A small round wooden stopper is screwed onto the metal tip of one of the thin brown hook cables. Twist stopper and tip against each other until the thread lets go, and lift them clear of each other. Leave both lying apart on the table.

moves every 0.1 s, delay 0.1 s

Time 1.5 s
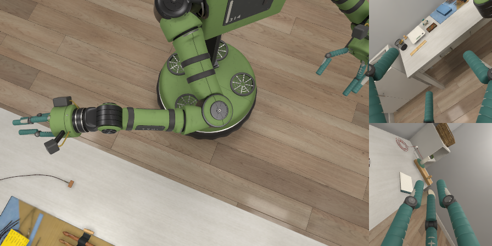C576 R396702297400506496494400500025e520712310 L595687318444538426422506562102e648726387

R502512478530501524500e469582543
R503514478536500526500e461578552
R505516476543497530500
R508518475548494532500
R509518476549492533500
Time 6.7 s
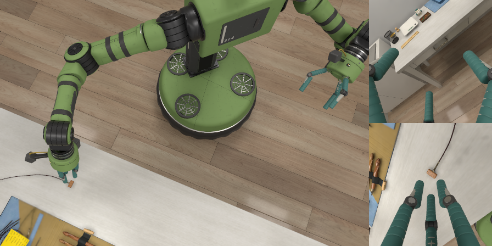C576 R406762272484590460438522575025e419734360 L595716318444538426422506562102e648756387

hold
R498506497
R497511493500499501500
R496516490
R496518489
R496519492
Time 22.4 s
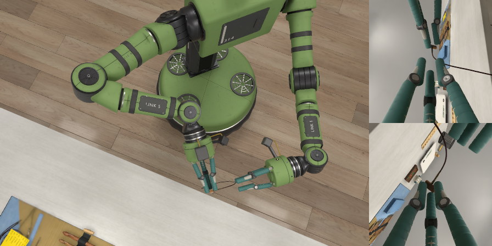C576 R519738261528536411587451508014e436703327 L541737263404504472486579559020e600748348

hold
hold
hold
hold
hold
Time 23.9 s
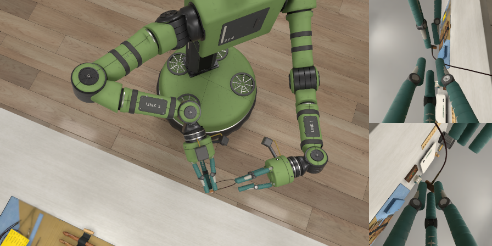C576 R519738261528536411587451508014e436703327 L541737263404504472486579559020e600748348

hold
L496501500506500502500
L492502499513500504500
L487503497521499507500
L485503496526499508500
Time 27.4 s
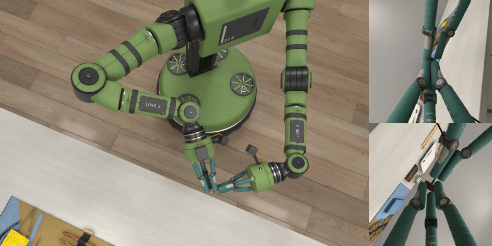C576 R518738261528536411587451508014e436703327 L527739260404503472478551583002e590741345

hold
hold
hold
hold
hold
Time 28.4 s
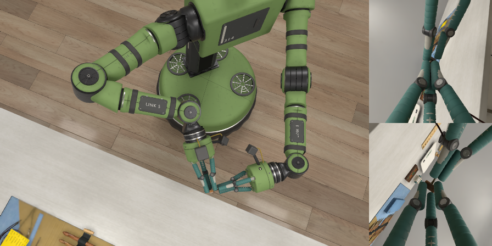C576 R518738261528536411587451508014e436703327 L527739260404503472478551583002e590741345

hold
hold
hold
hold
hold
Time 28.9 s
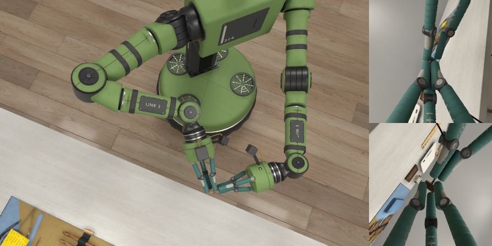C576 R518738261528536411587451508014e436703327 L527739260404503472478551583002e590741345

hold
hold
hold
hold
hold
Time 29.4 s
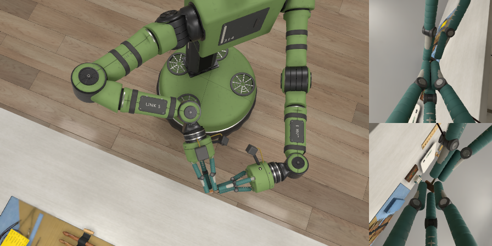C576 R518738261528536411587451507014e436703327 L527739260404503472478551583002e590741345

hold
hold
hold
hold
hold
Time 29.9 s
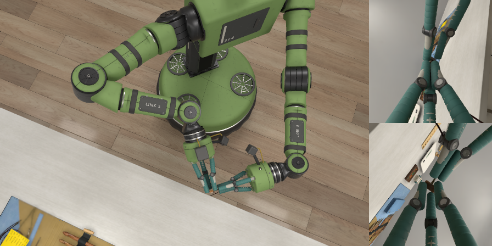C576 R518738261528536411587451507014e436703327 L527739260404503472478551583002e590741345

hold
hold
hold
hold
hold
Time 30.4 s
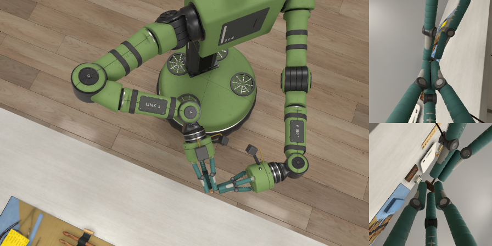C576 R518738261528536411587451507014e436703327 L527739260404503472478551583002e590741345

hold
hold
hold
hold
hold
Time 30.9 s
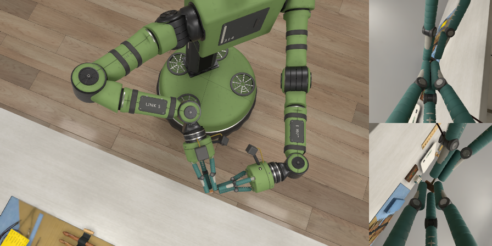C576 R518738261528536411587451507014e436703327 L527739260404503472478551583002e590741345

hold
hold
hold
hold
hold
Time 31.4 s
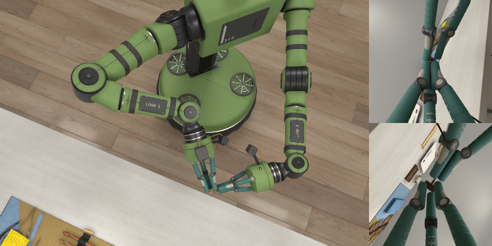C576 R518738261528536411587451507014e436703327 L527739260404503472478551583002e590741345

hold
hold
hold
hold
hold
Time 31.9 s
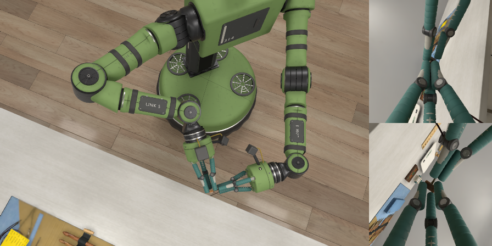C576 R518738261528536411587451507014e436703327 L527739260404503472478551583002e590741345

hold
hold
hold
R500499500500500500510
R500499500500500500505
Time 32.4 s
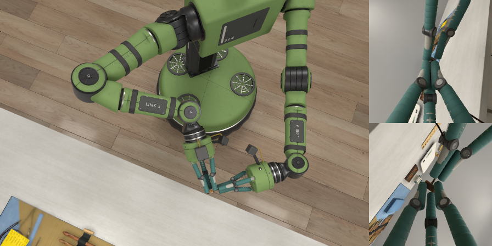C576 R518738261528536411587451507014e436703327 L527739260404503472478551583002e590741345

hold
R501500501
hold
R500500502
R499498505
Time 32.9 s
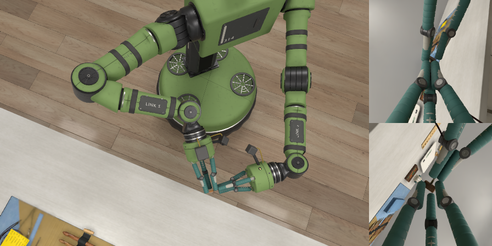C576 R518738261528536411587451507019e436703327 L527739260404503472478551583002e590741345

R496497510500496499500
R493496514500491499500
R490499513500483498500
R489502506500477498500
R490504501499472497500
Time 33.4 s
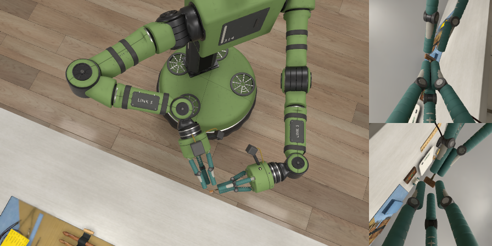C576 R517737265536536414586451515019e429709334 L527739260404503472478551583002e590741345

R493503498498474497500
R495501497496479496500
R497500497497483497500
R497501497497485498500
R497501496498486498500
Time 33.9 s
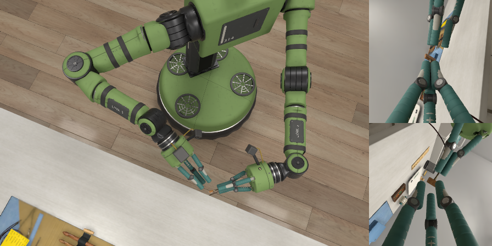C576 R513738264565532431573448545019e422726348 L527739260404503472478551583002e590741345

R497502496498486498500
R497501496498487498500
R498502497498489498500
R499500498498490498500
R499501498498491498500
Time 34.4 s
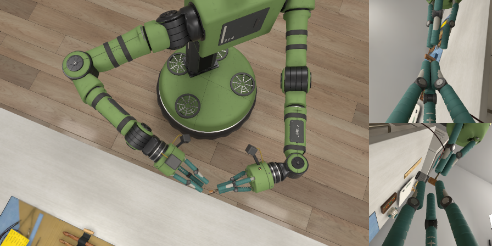C576 R512739263578528445561447559019e422725348 L527739260404503472478551583002e590741345

R499501498498491498500
R499501498498491498500
R500502498498491498500
R499501498498491498500e504498492
R500501498499491498500
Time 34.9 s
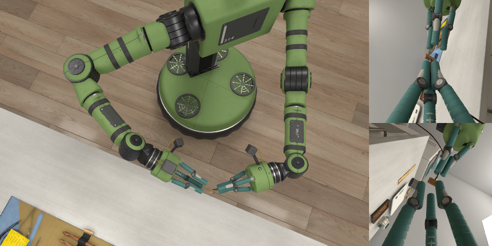C576 R511739262586524455550447568019e423725345 L527739260404503472478551583002e590741345

R500501498499491498500e504495490 Le500500501
R498500497498491498500
R496500496497489496500e509528490
R497501495496485495500e518550484
R499504494496482495500e527558478
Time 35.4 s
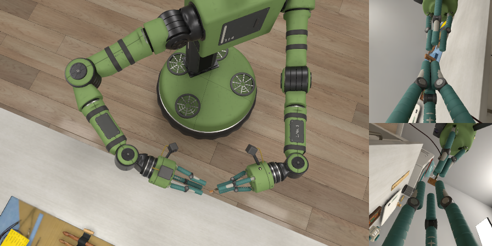C576 R511739261592520467539447576019e425726341 L527739260404503472478551583002e590741345

R501505493496482495500e533548473
R501505494496481495500e538537468
R501504494495478493500e544526462
R501504493495476491500
R503505492495475491500
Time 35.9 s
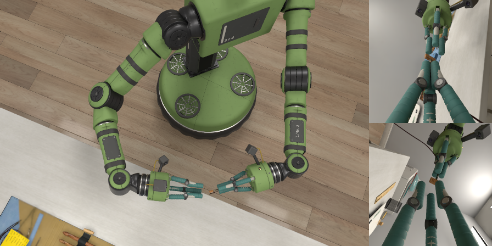C576 R510741258599510493511451586019e439746329 L527739260404503472478551583002e590741345

R508504495495477491500
R513503498495479492500
R516501502496485494500
R517499504
R515499504
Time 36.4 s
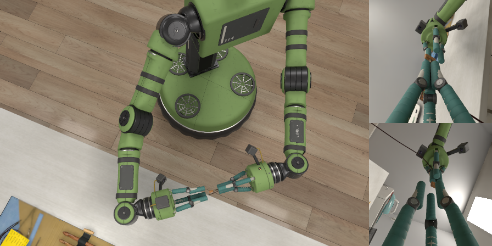C576 R514743256597497526475458587019e464743311 L527739259404503472478551583002e590741345

R511500503
R507500502
hold
hold
hold
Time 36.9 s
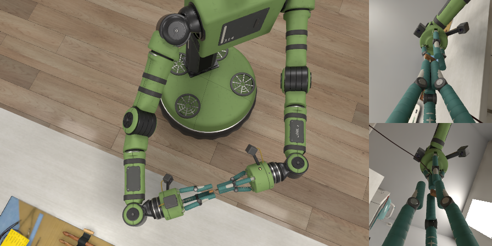C576 R519743257596497528473459587019e465745311 L527739260404503472478551583002e590741345

hold
hold
hold
hold
hold
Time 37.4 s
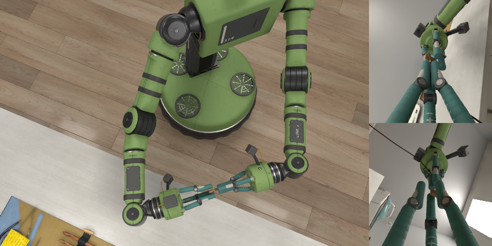C576 R519742257596497528473459587019e465745311 L527739260404503472478551583002e590741345

hold
hold
hold
hold
hold
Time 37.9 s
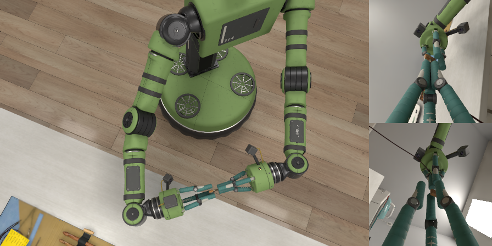C576 R519742257596497528473459587019e465745311 L527739260404503472478551583002e590741345

hold
hold
hold
hold
hold
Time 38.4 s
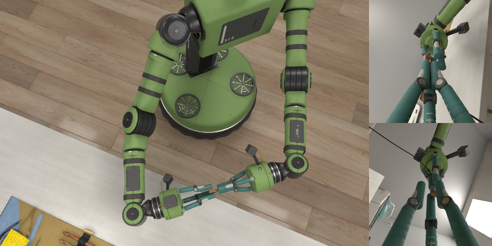C576 R519742257596497528473459587019e465745311 L527739260404503472478551583002e590741345

hold
hold
hold
hold
hold
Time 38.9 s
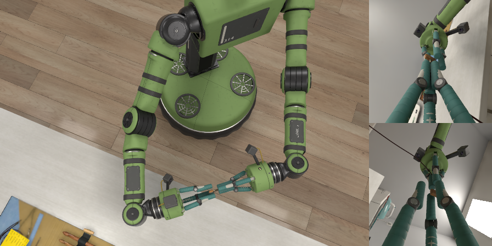C576 R519742257596497528473459587019e465745311 L527739260404503472478551583002e590741345

hold
hold
hold
hold
hold
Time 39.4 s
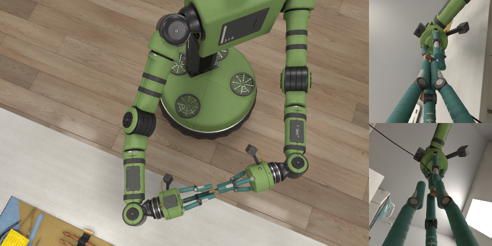C576 R519742257596497528473459587019e465745311 L527739260404503472478551583002e590741345

hold
hold
hold
hold
hold
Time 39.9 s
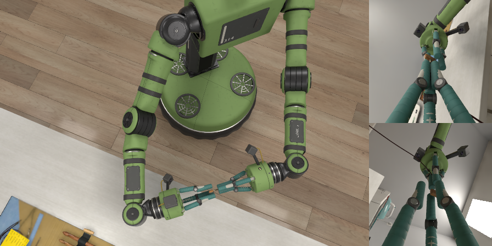C576 R519742257596497528473459587019e465745311 L527739260404503472478551583002e590741345

hold
hold
hold
hold
hold
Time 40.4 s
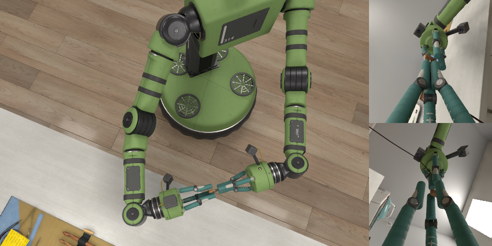C576 R519742257596497528473459587019e465745311 L527739260404503472478551583002e590741345

hold
hold
hold
hold
hold
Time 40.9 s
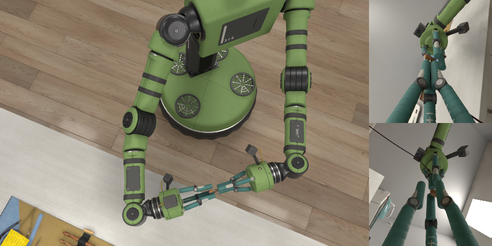C576 R519742257596497528473459587019e465745311 L527739260404503472478551583002e590741345

R499499499504500501487
R499498499507500502500
R499498499
R499498499501500500500
R500499498487500496500
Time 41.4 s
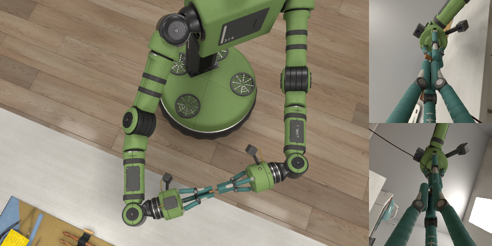C576 R518742257596497528474454585008e465745311 L527739259404503472477551583002e590741345

R500499497471501491497
R501498496453502486500
R501497496440502482500
R501496496433502480500e507494495
R501495496430502480500
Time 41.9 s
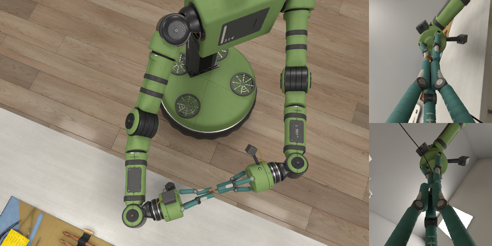C576 R519742256596497528472501596007e467744310 L527739260404503472477551583002e590741345

R500495497430502479500
R500494498433502480500
R500496499453502486500
R500498500476501493500
hold
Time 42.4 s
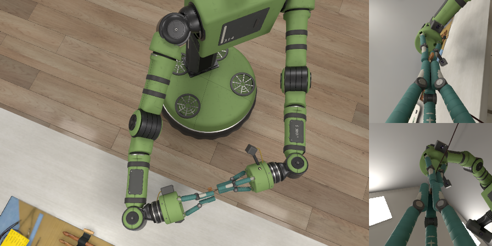C576 R519739254596497528488586549007e470742308 L527739260404503472478551583002e590741345

hold
hold
hold
hold
hold
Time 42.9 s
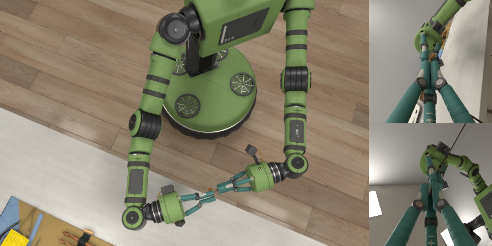C576 R519739254596497528490589544007e470743308 L527739260404503472478551583002e590741345

R499500500500500500534
hold
hold
hold
hold
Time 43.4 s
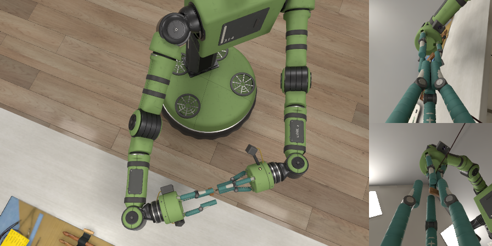C576 R519739254596497528490589544040e470743308 L527739259404503472478551583002e590741345

R501497496500504500500
R503491489500510501500
R503485485505512503500
R502481485513509504500
R500482491521505504500
